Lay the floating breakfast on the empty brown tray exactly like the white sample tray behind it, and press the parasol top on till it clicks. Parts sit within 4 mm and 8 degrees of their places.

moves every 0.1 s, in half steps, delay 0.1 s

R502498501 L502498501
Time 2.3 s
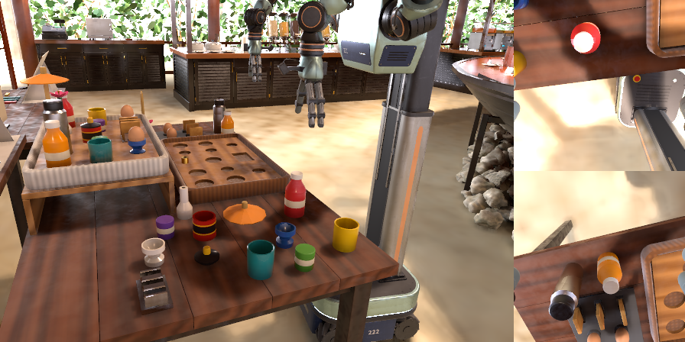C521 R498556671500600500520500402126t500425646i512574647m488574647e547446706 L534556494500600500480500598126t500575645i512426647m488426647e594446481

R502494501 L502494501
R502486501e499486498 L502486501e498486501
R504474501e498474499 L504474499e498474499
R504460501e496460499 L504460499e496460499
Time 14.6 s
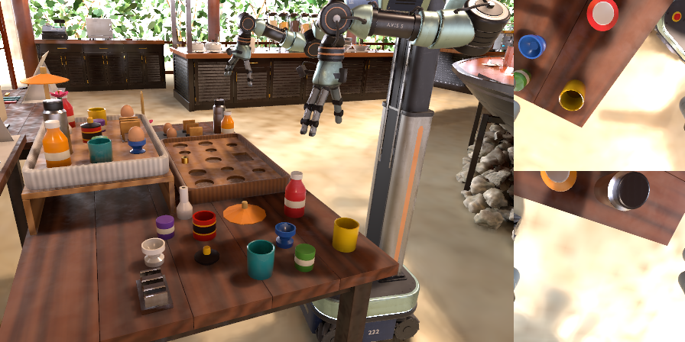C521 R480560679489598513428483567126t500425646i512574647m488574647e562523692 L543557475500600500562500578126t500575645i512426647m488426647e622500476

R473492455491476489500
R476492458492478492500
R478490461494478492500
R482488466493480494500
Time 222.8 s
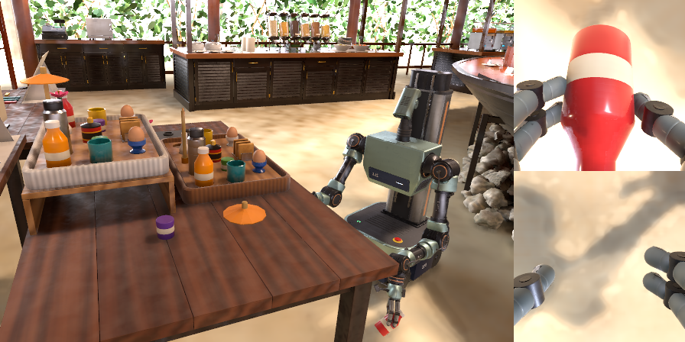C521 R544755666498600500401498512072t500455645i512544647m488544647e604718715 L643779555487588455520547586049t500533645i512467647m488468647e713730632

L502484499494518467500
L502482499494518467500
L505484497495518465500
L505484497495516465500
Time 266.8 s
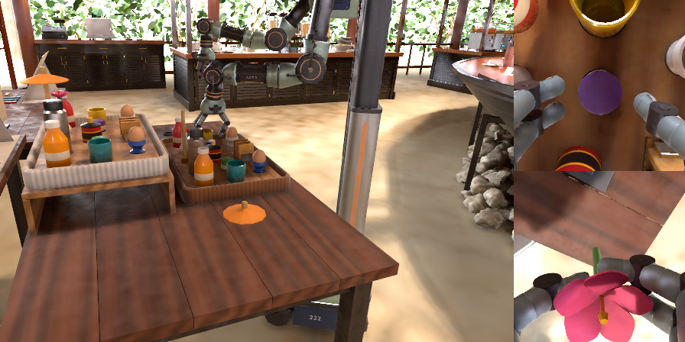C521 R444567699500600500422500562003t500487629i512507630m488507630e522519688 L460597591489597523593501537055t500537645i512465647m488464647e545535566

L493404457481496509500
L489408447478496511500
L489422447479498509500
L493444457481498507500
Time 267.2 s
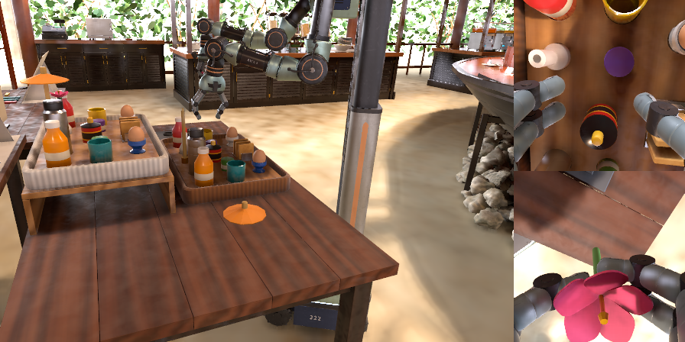C521 R444567699500600500422500562003t500487629i512507630m488507630e522519688 L459579585484598514592510538055t500537645i512465647m488464647e546535564

L495466472488498505500
L497484487
L501494496498500501500
hold
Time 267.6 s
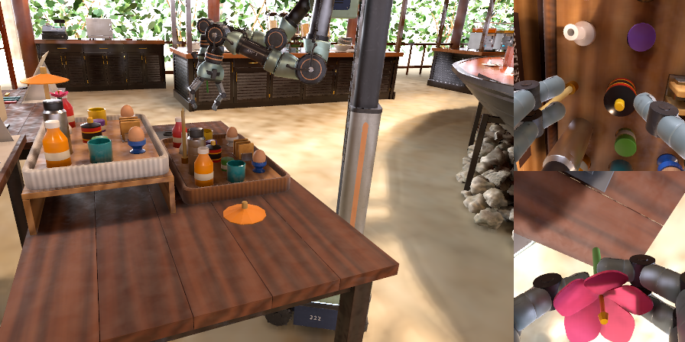C521 R444567699500600500422500562003t500487629i512507630m488507630e522519688 L457569577479598503591518538055t500537645i512465647m488464647e545534562

hold
hold
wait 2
L500500500
hold
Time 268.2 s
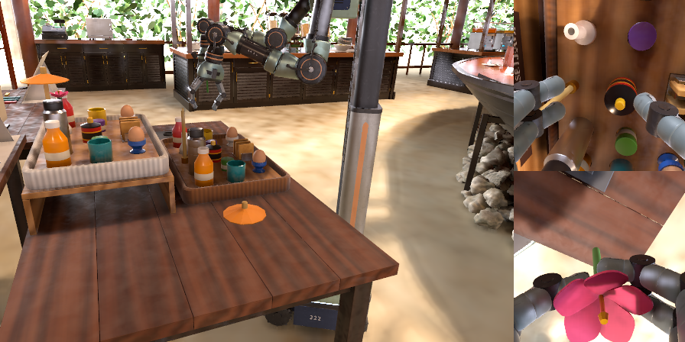C521 R444567699500600500422500562003t500487629i512507630m488507630e522519688 L457569576479598502591519538055t500537645i512465647m488464647e545534562

hold
hold
B499502503
B498507514
B496515529
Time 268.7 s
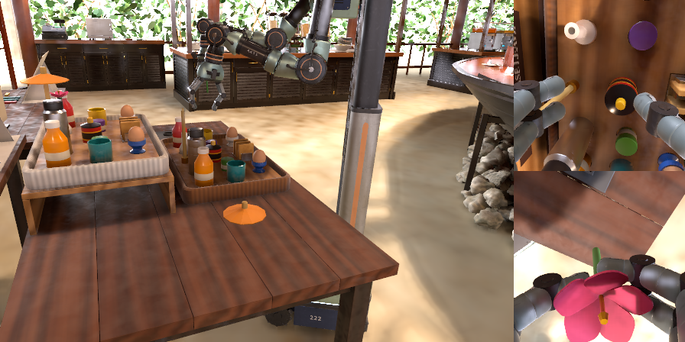C521 R443567698500600500422500562003t500487629i512507630m488507630e522519688 L457569576479598502591519538055t500537645i512465647m488464647e545534562

L504500495 B494524544
B491531557
B489536568
B488539575
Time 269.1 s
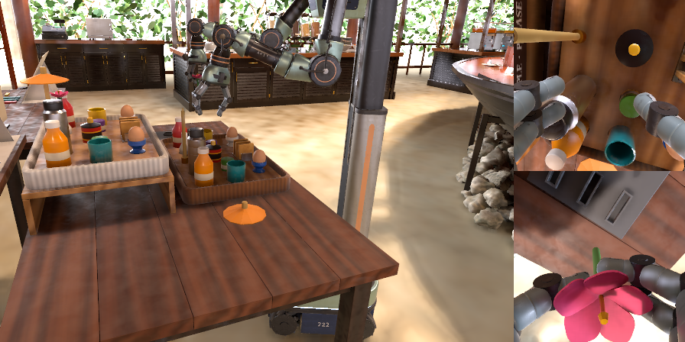C521 R436567670500600499414500551003t500487629i512507630m488507630e516519673 L465569550479598499585519550055t500537645i512465647m488464647e553534550

B487541577
B487540576
B487539574
B489535567
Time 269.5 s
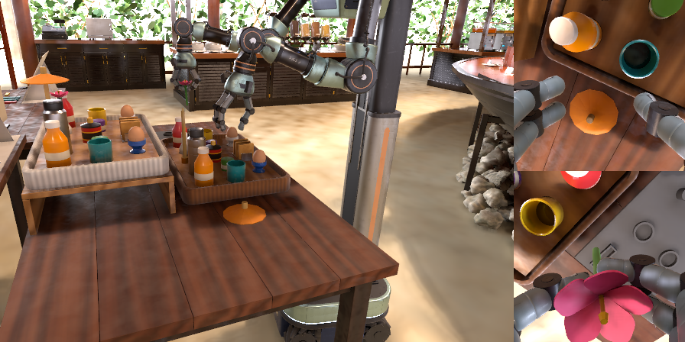C521 R432567626500600500406500534003t500487629i512507630m488507630e510519641 L484569514479598496574519565055t500537645i512465647m488464647e572534530

B491529556
B494522543
B496515530
L498496508 B498507513
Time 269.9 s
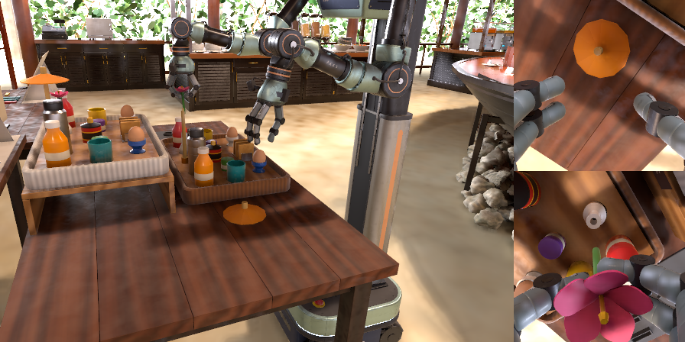C521 R437567586500600500401500517003t500487629i512507630m488507630e510519617 L507570485480598492561519577055t500537645i512465647m488464647e590534517

hold
hold
hold
hold
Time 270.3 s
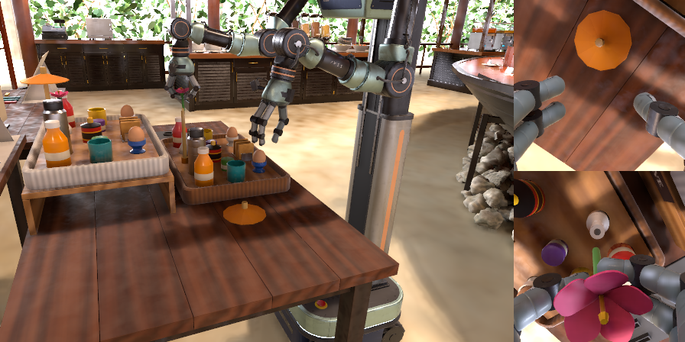C521 R437567584500600500401500515003t500487629i512507630m488507630e510519613 L509569484480598492560519578055t500537645i512465647m488464647e592534516

hold
hold
hold
hold
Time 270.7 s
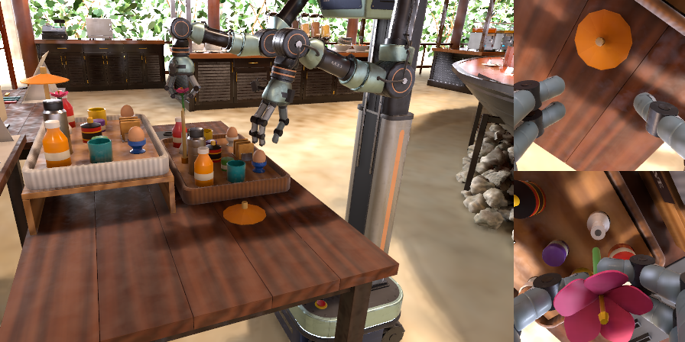C521 R437567584500600500401500515003t500487629i512507630m488507630e510519613 L509569484480598492560519578055t500537645i512465647m488464647e592534515

R501512502 L495516503501500498500t500497500i500504500m500503500
R500526500 L487536501502500494500t500488500i500512500m500512500
R501546498 L477562500505500491500i500512500
R499556498 L471580500505498489500t500498500i500502500m500502500
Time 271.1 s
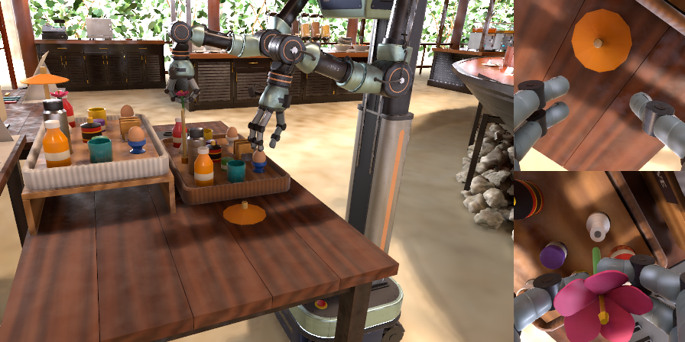C521 R437570584500600500401500515003t500487629i512507630m488507630e510519613 L507574484483598492561517578043t500531645i512471647m488470647e591534516

R501554498500498500500 L466594501506498487500t500495499i500505499m500504499
R500536500 L466594501506500487500t500499500i500501500m500501500
R502518501 L468592502506500487500t500494499i500505499m500505499
L471588500506500487500t500493499i500506499m500506499
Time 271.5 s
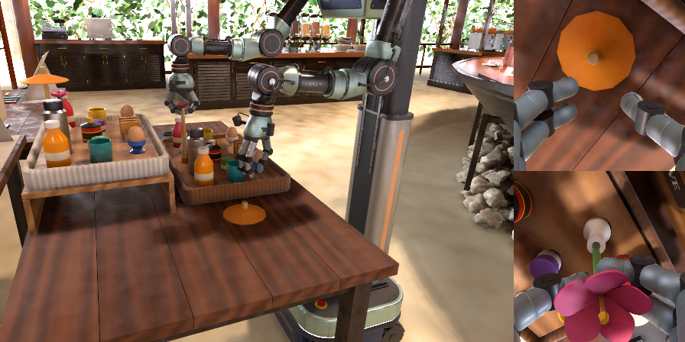C521 R436580583500600500401500515003t500487629i512507630m488507630e510519613 L500594484493600497561507579034t500526645i512476647m488475646e581533515

L477572502505498489500t500499500i500501500m500501500
L485548500504498493500t500497500i500503500m500502500
L494526500t500503501i500498501m500499501
Lt500502501
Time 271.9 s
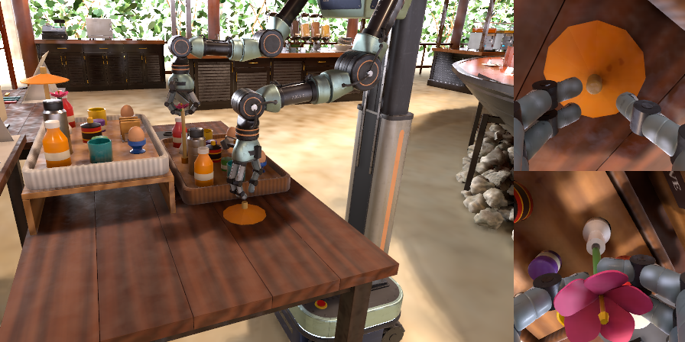C521 R436581583500600500401500515003t500487629i512507630m488507630e510519613 L496607484500600500561500579027t500522645i512479646m488478646e569529512

L502498501
hold
hold
hold
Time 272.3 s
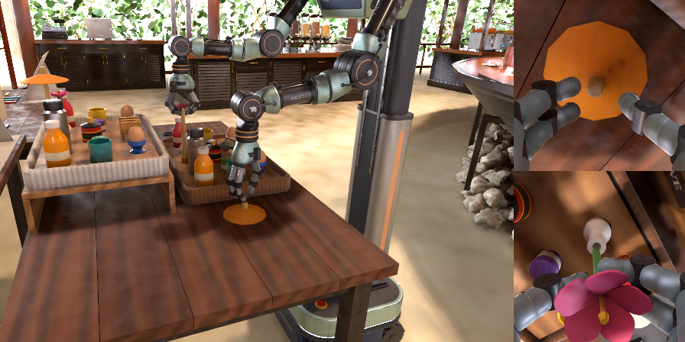C521 R436581583500600500401500515003t500487629i512507630m488507630e511519613 L496608484500600500561500580030t500524646i512477647m488477647e568529511

hold
R502498501 L500498500
R502498501
hold
hold
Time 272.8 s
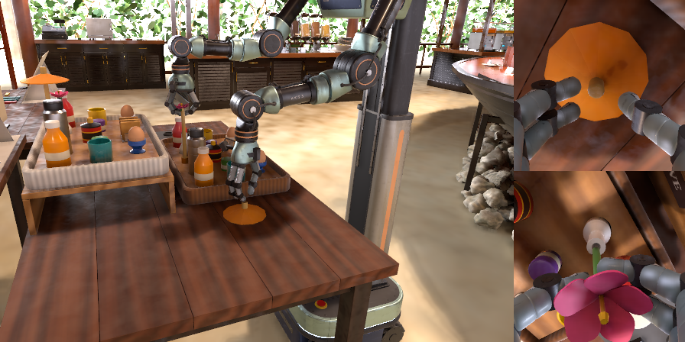C521 R436581583500600500401500515003t500487629i512507630m488507630e510519613 L495608484500600500561500580030t500524646i512477647m488477647e568529511

L504510501
L504522499500502500500
L504528499
L502526501
L504516501
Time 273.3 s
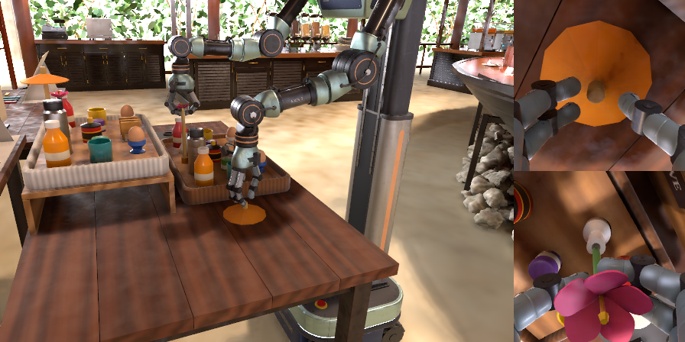C521 R436581583500600500401500515003t500487629i512507630m488507630e510519613 L496612484500600500561500579030t500524646i512477647m488477647e567528511

hold
L502498501
hold
Lt500495500i500505500m500504500
R504500501503500503500 Lm500505500
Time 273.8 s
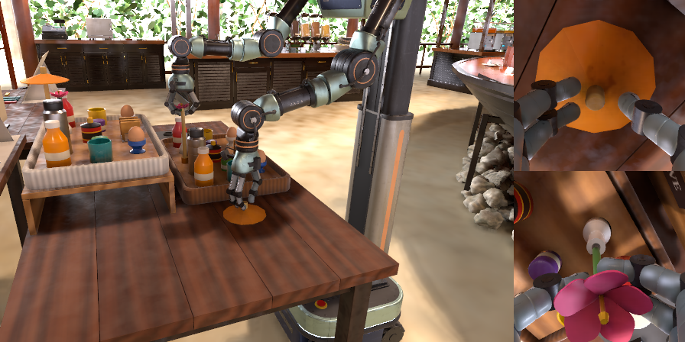C521 R436581583500600500401500515003t500487629i512507630m488507630e510519613 L496614484500600500561500579030t500524646i512477647m488477647e566528510

R504500501505500504500 Lt500495500i500506500m500505500
R506500500507500506500 Lt500495500i500506500m500505500
R506500500507500506500 Lt500495500i500506500m500505500
R506500500507500506500 Lt500495500i500506500m500505500
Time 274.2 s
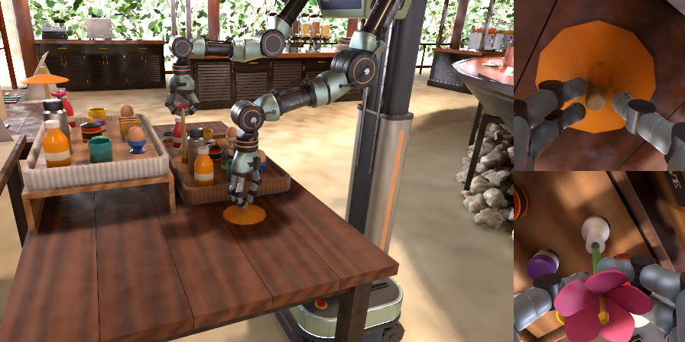C521 R437581583498600503401497515003t500487629i512507630m488507630e512520612 L496614484500600500561500579019t500518646i512483647m488482647e566528510

R504500501505500504500 Lt500495500i500506500m500505500
R504504501503500503500 Lt500495500i500506500m500505500
R504508501 Lt500497500i500506500m500505500
R502510501 Lt500498499i500502499m500501499
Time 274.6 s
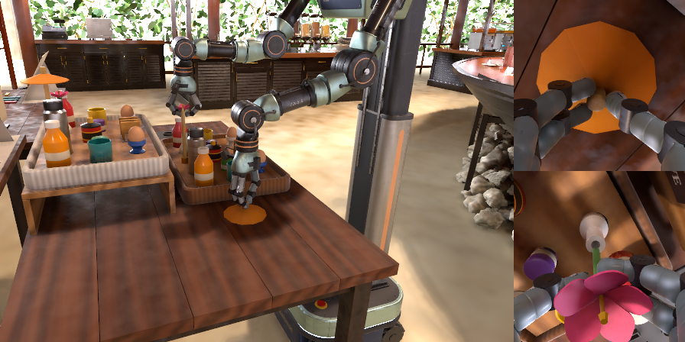C521 R437582583495600507401494514003t500487629i512507630m488507630e514520611 L496614484500600500561500579008t500513646i512489647m488487647e566528510

R501510502 Lt500495498i500504498m500503499
R501510502 Lt500491496i500506497m500505497
R503514503 Lt500490496i500507497m500507498
R502494501 Li500507497m500507497
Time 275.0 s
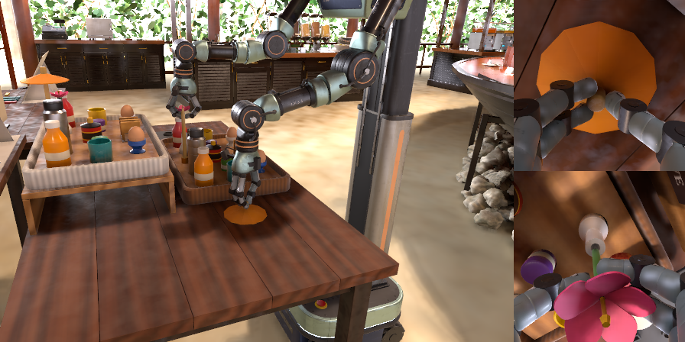C521 R437583583494600507401493514002t500487629i512507630m488506630e514520611 L496614484500600500561500579007t500513646i512490647m488488647e566528510

Rt500501500i500499500 Li500508497
Rt500501500i500499500
hold
Rt500501500i500499500
